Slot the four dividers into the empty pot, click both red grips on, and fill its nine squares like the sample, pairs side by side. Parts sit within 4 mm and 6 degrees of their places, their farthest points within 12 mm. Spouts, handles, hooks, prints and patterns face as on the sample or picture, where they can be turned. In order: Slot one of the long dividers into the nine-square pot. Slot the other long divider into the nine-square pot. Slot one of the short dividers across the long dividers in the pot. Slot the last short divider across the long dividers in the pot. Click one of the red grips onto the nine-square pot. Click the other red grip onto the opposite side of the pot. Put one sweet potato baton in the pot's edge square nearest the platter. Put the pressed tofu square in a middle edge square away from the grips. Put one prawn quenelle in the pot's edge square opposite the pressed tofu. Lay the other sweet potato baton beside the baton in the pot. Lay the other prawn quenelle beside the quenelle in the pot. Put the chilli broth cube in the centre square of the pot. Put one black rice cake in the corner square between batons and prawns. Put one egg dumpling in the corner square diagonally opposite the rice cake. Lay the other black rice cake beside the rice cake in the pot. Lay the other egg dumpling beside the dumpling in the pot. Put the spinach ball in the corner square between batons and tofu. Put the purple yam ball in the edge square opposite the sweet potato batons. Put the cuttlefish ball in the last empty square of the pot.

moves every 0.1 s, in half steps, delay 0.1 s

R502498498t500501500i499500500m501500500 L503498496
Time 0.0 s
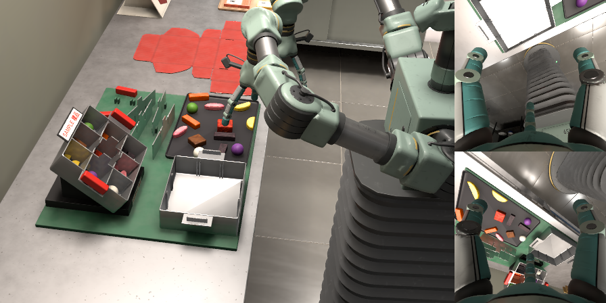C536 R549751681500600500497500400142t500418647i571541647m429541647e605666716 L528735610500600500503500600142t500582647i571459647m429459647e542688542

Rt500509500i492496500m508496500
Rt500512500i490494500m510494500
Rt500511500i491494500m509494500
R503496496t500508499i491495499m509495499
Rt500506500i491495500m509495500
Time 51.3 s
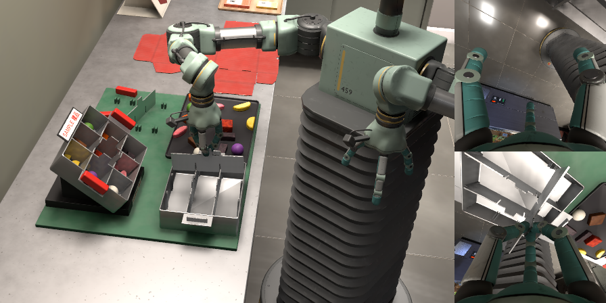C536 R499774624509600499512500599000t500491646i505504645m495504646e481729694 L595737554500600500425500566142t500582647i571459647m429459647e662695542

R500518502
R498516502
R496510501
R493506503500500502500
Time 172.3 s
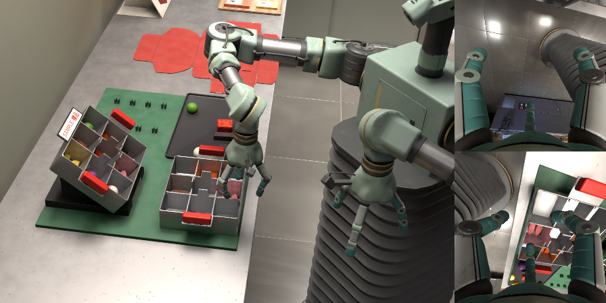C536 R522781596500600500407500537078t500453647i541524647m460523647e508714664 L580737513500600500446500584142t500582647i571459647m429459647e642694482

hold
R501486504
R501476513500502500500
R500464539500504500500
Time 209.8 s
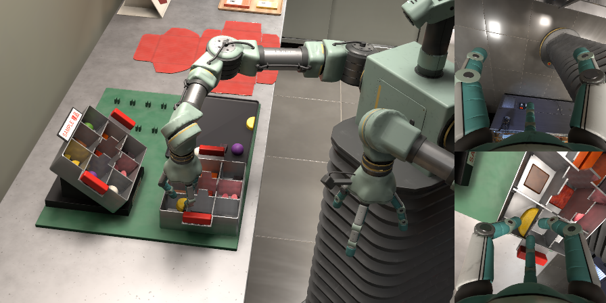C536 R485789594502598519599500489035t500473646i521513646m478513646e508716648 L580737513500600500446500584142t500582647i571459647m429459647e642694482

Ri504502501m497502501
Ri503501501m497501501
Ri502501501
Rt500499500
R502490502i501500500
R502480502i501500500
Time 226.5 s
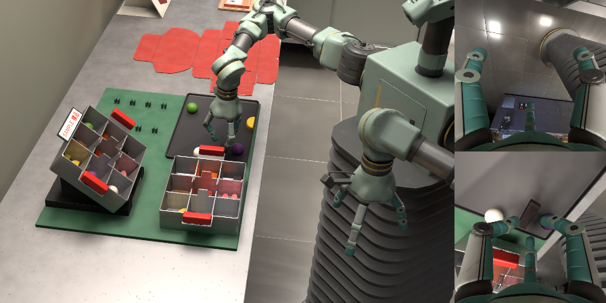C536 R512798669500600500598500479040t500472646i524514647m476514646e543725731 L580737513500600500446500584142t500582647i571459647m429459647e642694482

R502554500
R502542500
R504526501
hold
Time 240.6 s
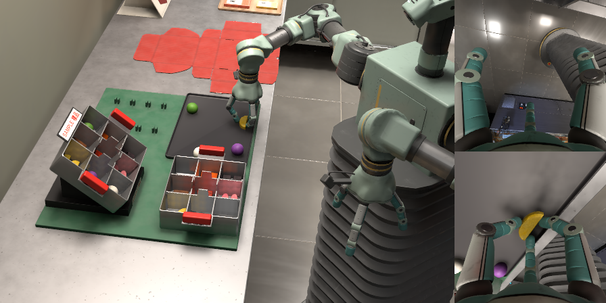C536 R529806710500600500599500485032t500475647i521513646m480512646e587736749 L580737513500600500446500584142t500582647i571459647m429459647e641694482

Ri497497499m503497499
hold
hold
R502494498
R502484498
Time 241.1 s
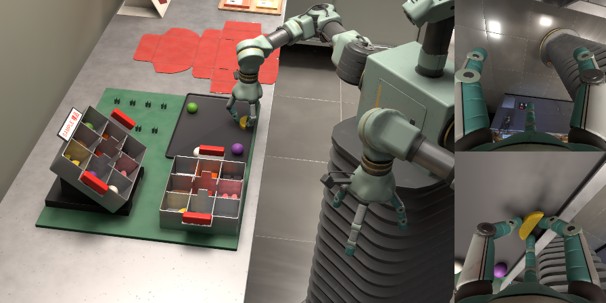C536 R529806710500600500599500485031t500476647i520512646m480512646e587736749 L580737513500600500446500584142t500582647i571459647m429459647e641694482

R500468498
R498442491
R492422478498500500500e482482500
R477416442e442484492
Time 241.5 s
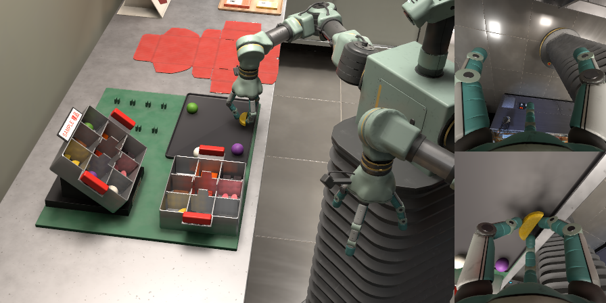C536 R528800709500600500599500485031t500476647i520512646m480512646e586734749 L580737513500600500446500584142t500582647i571459647m429459647e641694482

R460424406496500501500i498496499m502497499e406486482
R447440374494500501500e372488469
R439454361492498500500
R437462354492498500500
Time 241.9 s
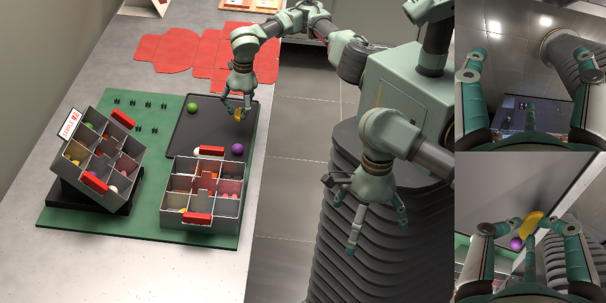C536 R521790693500600497599500485031t500476647i520512646m480512646e570732745 L580737513500600500446500584142t500582647i571459647m429459647e641694482

R437468354
R437470352493500503500
R439472352491500502500
R437470352491500502500
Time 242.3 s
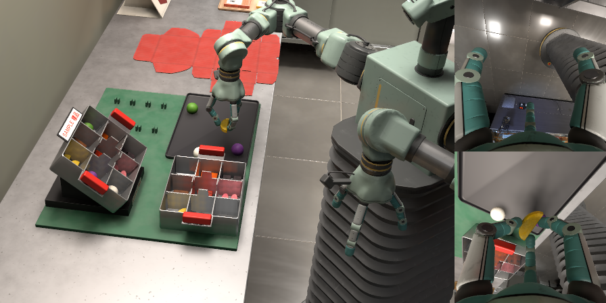C536 R510785670499600494599500485031t500476647i520511646m481512646e547725734 L580737513500600500446500584142t500582647i571459647m429459647e641694482

R437472352491500502500
R437472350491500502500
R437472350491498502500e398460383
R437472350491498502500e407462376
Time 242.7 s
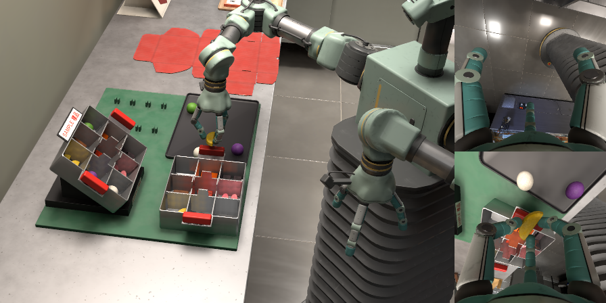C536 R500781646499599490599500486031t500476647i520511646m480512646e529718717 L580737513500600500446500584142t500582647i571459647m429459647e642694482

R437472352491498502500e417464370
R437472352491500502500
R437474352491500502500
R437482352491500502500
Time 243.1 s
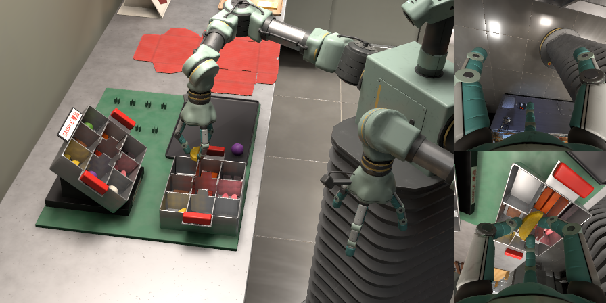C536 R490778623498599486599500486031t500476647i520511646m480512646e517712697 L580737513500600500446500584142t500582647i571459647m429459647e642694482

R438494354491498502500
R445518372491500502500
R455538393
R472548431
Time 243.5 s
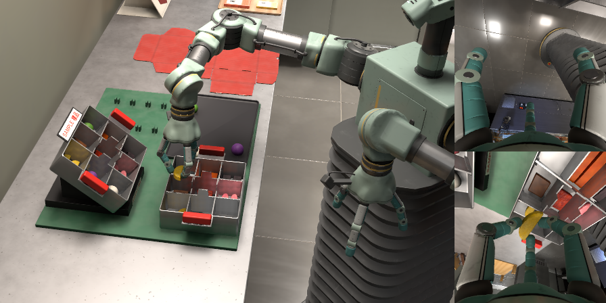C536 R481778604498598482599500487031t500476647i520511646m480512646e511712681 L580737513500600500446500584142t500582647i571459647m429459647e642694482

R485542462
R495528487498500502500
R498514498
hold
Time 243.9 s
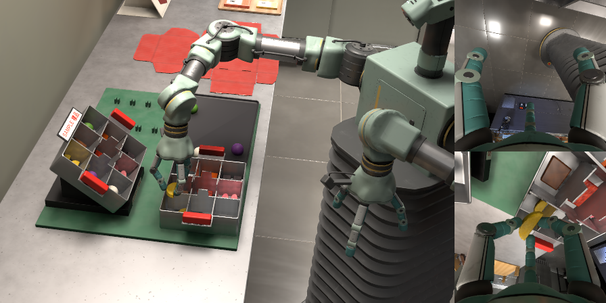C536 R478785597498598481599500486031t500476647i520511646m480512646e509717672 L580737513500600500446500584142t500582647i571459647m429459647e642694482

hold
R502498500
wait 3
Ri499497499m501496499
hold
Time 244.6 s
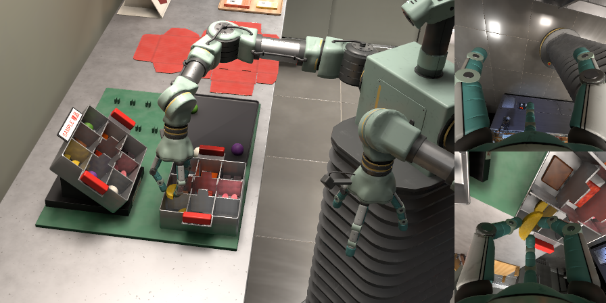C536 R478785597497598480599500487031t500476647i520511646m480512646e509717672 L580737513500600500446500584142t500582647i571459647m429459647e642694482

hold
R502496502
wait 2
R504504503
R502512502
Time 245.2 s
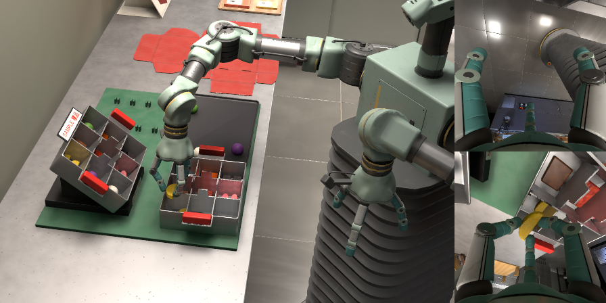C536 R478785597497598480599500487031t500476647i520511646m480511646e509717672 L580737513500600500446500584142t500582647i571459647m429459647e642694482

R502522502
R502530500
R502530500
R502526500
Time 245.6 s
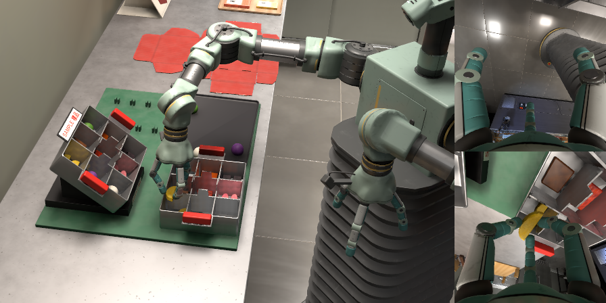C536 R478789597497598480599500487031t500476647i520511646m480511646e509720672 L580737513500600500446500584142t500582647i571459647m429459647e642694482

hold
hold
hold
hold
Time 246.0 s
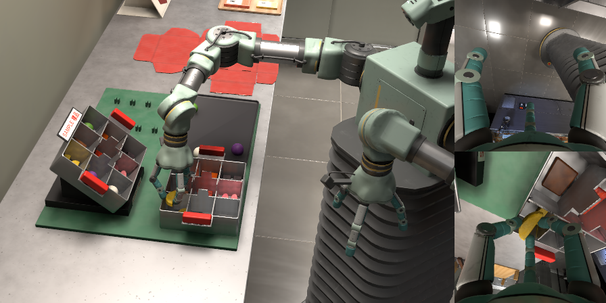C536 R478792597497598480599500487031t500476647i520511646m480511646e508721672 L580737513500600500446500584142t500582647i571459647m429459647e642694482

Rt500504499i499498500m501498500
Rt500501500i500499500m500499500
Rt500499500i501500500m499500500
Rt500498500i502501500m498501500
Rt500497500i503502500m497502500
Rt500496500i504502500m496502500
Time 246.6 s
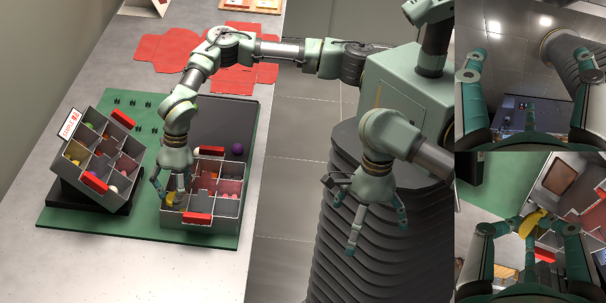C536 R478792597497598480599500487034t500473647i522512646m479512647e508721672 L580737513500600500446500584142t500582647i571459647m429459647e642694482

Rt500497499i504502500m496502500
Rm497502500
hold
Ri501501500
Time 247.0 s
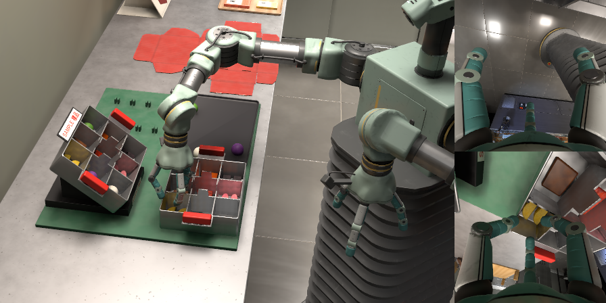C536 R478792597497598480599500487044t500470646i526515647m474515647e508721672 L580737513500600500446500584142t500582647i571459647m429459647e642694482

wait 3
R504490501
R504480501
R504464493506498499500
R503456484515498499500
R502456472523498497500
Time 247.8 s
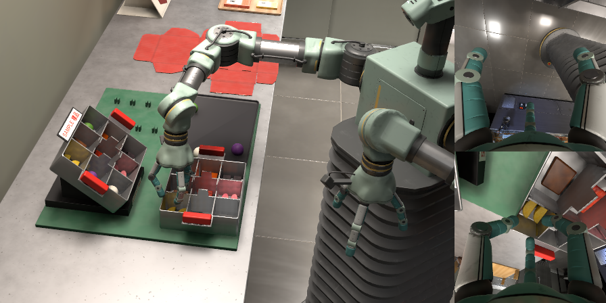C536 R478790597497598481599500487044t500470646i526515647m474515647e508720672 L580737513500600500446500584142t500582647i571459647m429459647e642694482

R501466464529500496500
R501478465527500497500
R503488474521500498500
R503494486513500499500
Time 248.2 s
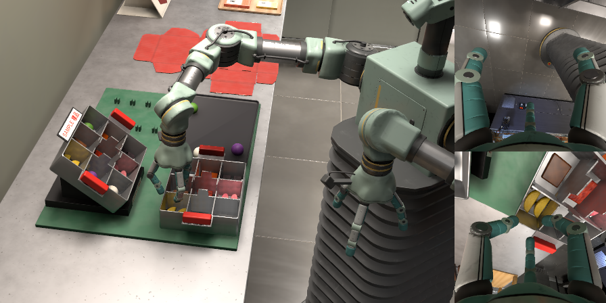C536 R478785592499600494599500487044t500470646i526515647m474515647e508714659 L580737513500600500446500584142t500582647i571459647m429459647e642694482

hold
hold
R502498502502500500500
hold
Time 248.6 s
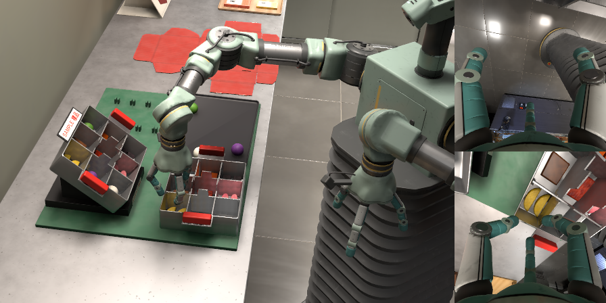C536 R478784591500600500599500487044t500470646i526515647m474515647e508713654 L580737513500600500446500584142t500582647i571459647m429459647e642694482

hold
hold
Rt500504501i499500501m500500501
Rt500519502i495499503m503498504
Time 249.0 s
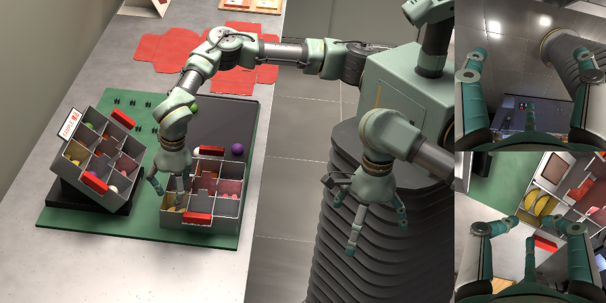C536 R478784591500600500599500487044t500470646i526515647m474515647e508713654 L580737513500600500446500584142t500582647i571459647m429459647e642694482

Rt500539497i494499507m507496507
Rt500553486i489497507m509494507
Rt500543483i489497505m509494504
Rt500524487m506496501
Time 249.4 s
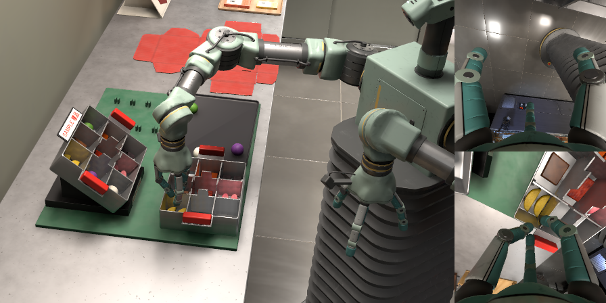C536 R478784591500600500599500487027t500516642i520515655m479512655e508713654 L580737513500600500446500584142t500582647i571459647m429459647e642694482

Rt500509494m504497500
Rt500505496
hold
Ri511501501
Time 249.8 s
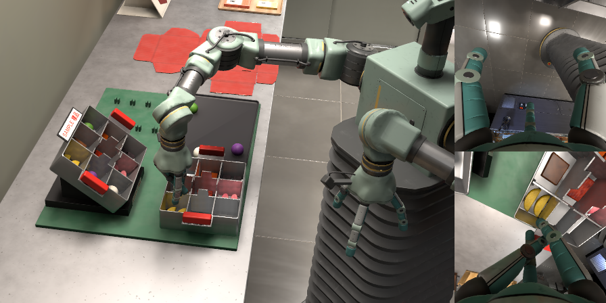C536 R478784591500600500599500487030t500533631i513512655m484508655e508713654 L580737513500600500446500584142t500582647i571459647m429459647e642694482

Ri511501501m501500500
Ri512503501
Ri516508501
Ri519511501
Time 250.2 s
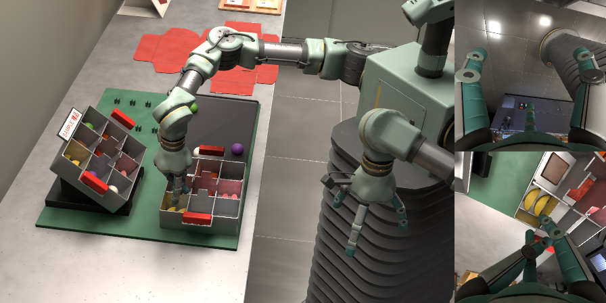C536 R478784591500600500599500487037t500534630i525514657m485508655e508713654 L580737513500600500446500584142t500582647i571459647m429459647e642694482

Ri519511500
Ri517510498
Ri513508498
Ri513508497
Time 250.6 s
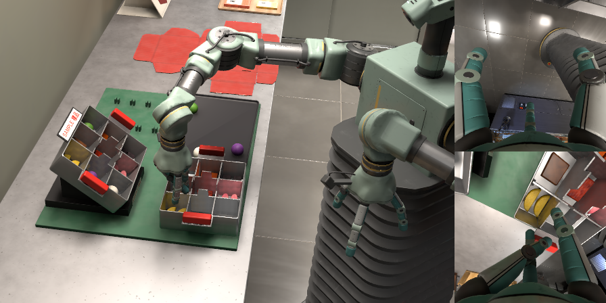C536 R478784591500600500599500487052t500534630i544525657m485508655e508713654 L580737513500600500446500584142t500582647i571459647m429459647e642694482

Ri513508496
Ri508505497
Ri508505497
Ri508505497
Ri508505497
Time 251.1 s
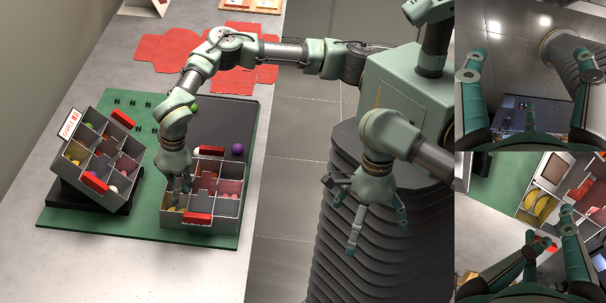C536 R478784591500600500599500487063t500534630i558534654m485508655e508713654 L580737513500600500446500584142t500582647i571459647m429459647e642694482

Ri508504497
R503490505i506503498
R503478507i505503498
R504466527498494500500i505503498
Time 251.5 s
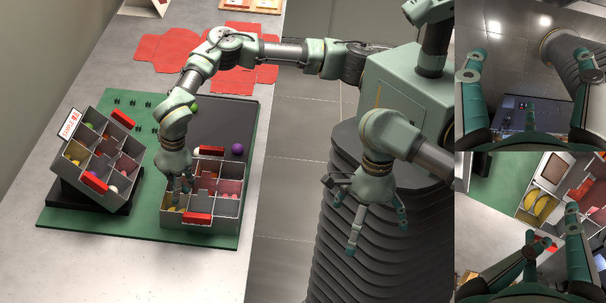C536 R478783591500600500599500487067t500534630i564537652m485508655e508712654 L580737513500600500446500584142t500582647i571459647m429459647e642694482

R506456558498486500500i505503498
R508458598498476500500i505503497
R509468633498468498500i505503497
R510480655496462497500i505503497
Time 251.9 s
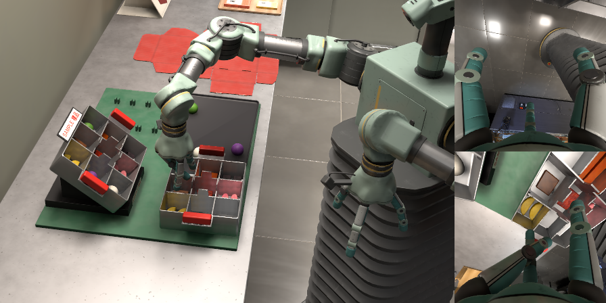C536 R479777603500600499600500497071t500534630i569540649m485508655e509708667 L580737513500600500446500584142t500582647i571459647m429459647e642694482

R512492668497460495500i508504495
R513500672496458497500i508505495
R513504670496458497500i509505494
R513506670496456497500i510506493
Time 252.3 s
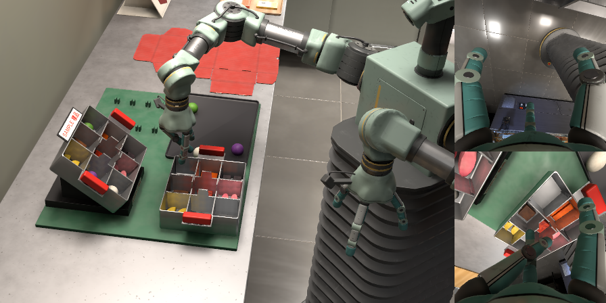C536 R480777626502600498599499517077t500534630i577545644m485508655e513708685 L580737513500600500446500584142t500582647i571459647m429459647e642694482

R513506670496456497500i509505493e560514625
R513506670496456497500i509505493
R513506670496458497500i509505492
R515506671496458497500i509505492
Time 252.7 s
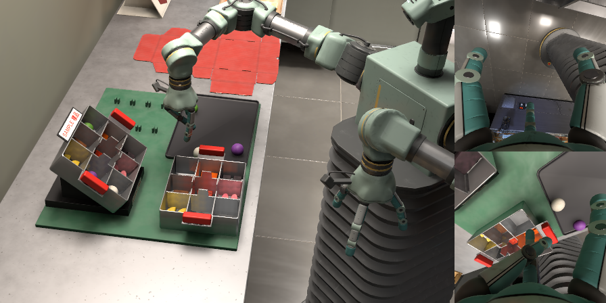C536 R481778656504600496591498542086t500534630i589552635m485508655e525712711 L580737513500600500446500584142t500582647i571459647m429459647e642694482

R515506671496458499500i508505492
R513506670496456499500i506503494
R513506670496456499500
R513506670496456499500
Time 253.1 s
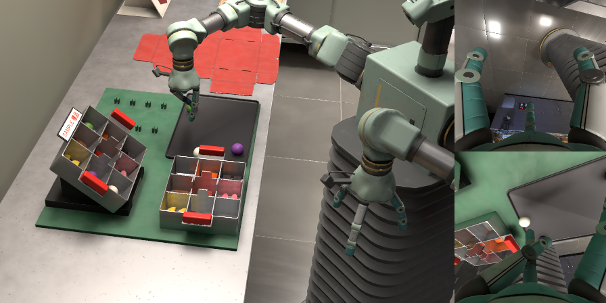C536 R483780682506600494579499561093t500534630i597556627m485508655e537719726 L580737513500600500446500584142t500582647i571459647m429459647e642694482

R513504670496456499500
R513506670496456499500
R516512669496456499500
R516524659496460499500
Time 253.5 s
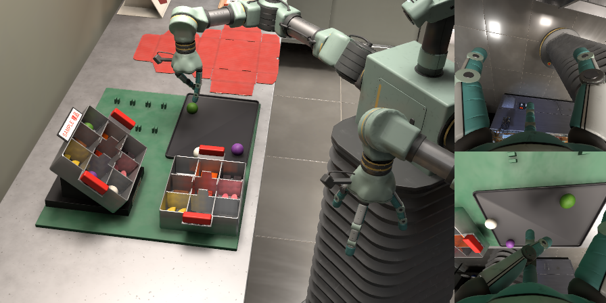C536 R484781709508599493563500578093t500534630i598556627m485508655e547725734 L580737513500600500446500584142t500582647i571459647m429459647e642694482

R514536640496464499500
R510542606496472499500
R508542569
R505532536500490502500
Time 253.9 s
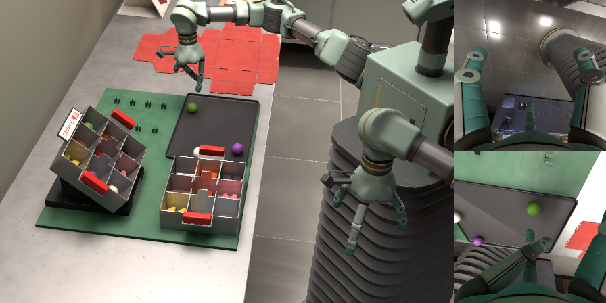C536 R486787728510599492549502587093t500534630i598556627m485508655e550727736 L580737513500600500446500584142t500582647i571459647m429459647e642694482

R503520515
R503508505
hold
hold
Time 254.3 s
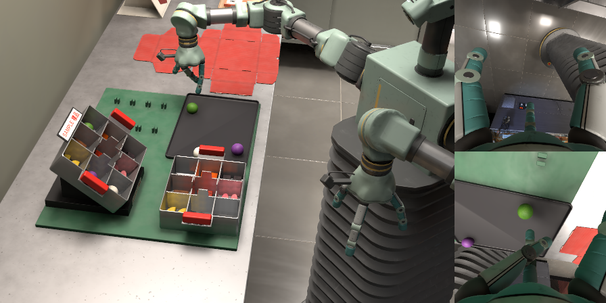C536 R486790730509599492548503588093t500534630i598556627m485508655e551728737 L580737513500600500446500584142t500582647i571459647m429459647e642694482

hold
hold
hold
R503496496
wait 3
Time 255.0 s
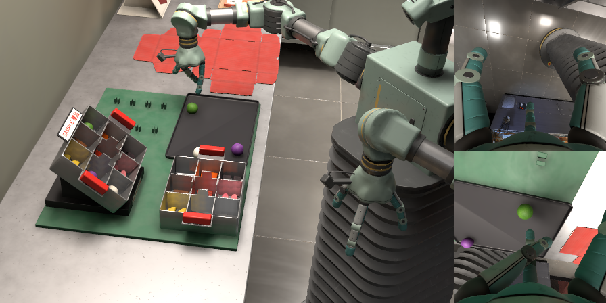C536 R486791730509599492548503588093t500534630i598556627m485508655e551728737 L580737513500600500446500584142t500582647i571459647m429459647e642694482

hold
R504496499t500492506
hold
Rt500492506
Rt500496502
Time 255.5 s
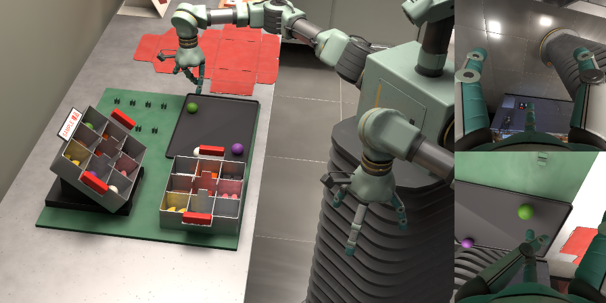C536 R486791730509599492548503588089t500528634i598556627m485508655e551728737 L580737513500600500446500584142t500582647i571459647m429459647e642694482

Rt500490506
Rt500484510
Rt500483510
Rt500482509
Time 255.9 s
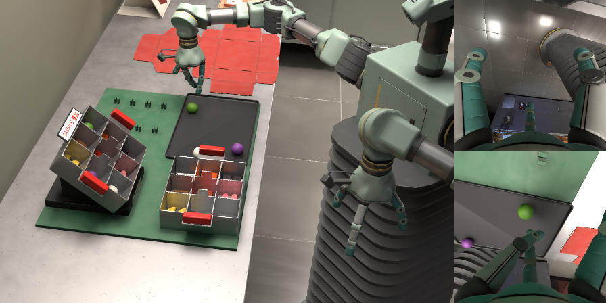C536 R486791730509599492548503588079t500514644i598556627m485508655e551728737 L580737513500600500446500584142t500582647i571459647m429459647e642694482

Rt500482507
Rt500482506
Rt500481505
Rt500481505
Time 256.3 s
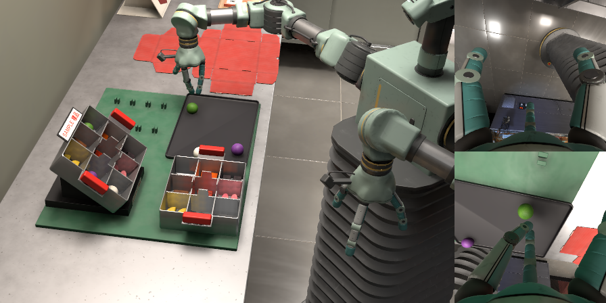C536 R486791730509599492548503588076t500491653i598556627m485508655e551728737 L580737513500600500446500584142t500582647i571459647m429459647e642694482

Rt500481504
Rt500480502
Rt500498500
R502504498t500498500
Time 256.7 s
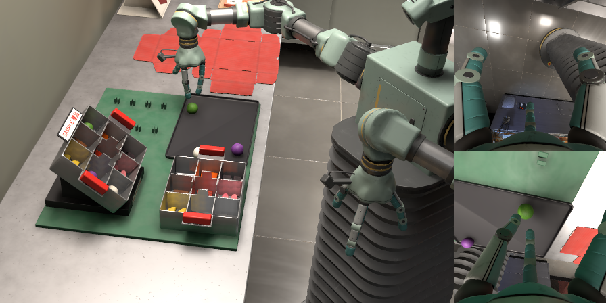C536 R486791730509599492548503588091t500470657i598556627m485508655e551728737 L580737513500600500446500584142t500582647i571459647m429459647e642694482

R502512498500500498500t500498500
R504518499t500498500
R504518499t500498500
R504512499t500498500
